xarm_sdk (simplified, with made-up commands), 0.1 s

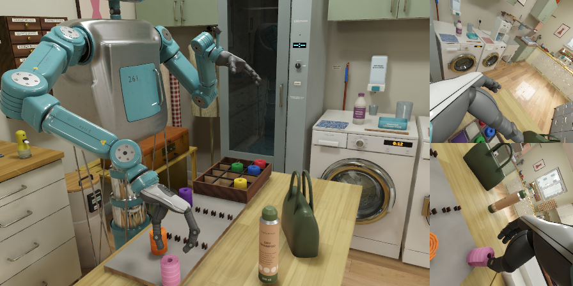R 540 -460 103, 13 -30 -95, 96 27 5, 47, tips 15 16 124, 21 78 125, 4 77 125. L 464 164 394, 67 -59 -45, -48 -81 35, 96, tips 15 12 123, 21 -106 124, 4 -106 125. Base. Camera 922 -1004 551, -43 85 -31, 90 44 -2
right.set_servo_cartesian([540.0, -460.4, 103.2, 177.0, 18.6, 104.8])
right.set_gripper_position(417)
right.move_thumb(15.3, 15.6, 124.4)
right.move_index(21.3, 77.9, 125.3)
right.move_middle(3.8, 77.5, 125.3)
left.set_servo_cartesian([463.9, 164.4, 394.2, 141.7, -55.4, 2.3])
left.set_gripper_position(850)
left.move_thumb(15.1, 11.9, 123.1)
left.move_index(21.2, -105.6, 124.2)
left.move_middle(4.1, -106.2, 125.3)
base.move(0.0, 0.0, 0.0)

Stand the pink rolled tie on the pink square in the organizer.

right.set_servo_cartesian([540.9, -471.0, 102.2, 176.9, 18.8, 104.8])
right.set_gripper_position(418)
right.move_thumb(15.3, 15.1, 124.4)
right.move_index(21.3, 77.5, 125.3)
right.move_middle(3.8, 77.5, 125.2)
left.set_servo_cartesian([463.9, 164.8, 394.1, 141.8, -55.4, 2.3])
base.move(0.0, -0.1, 0.0)
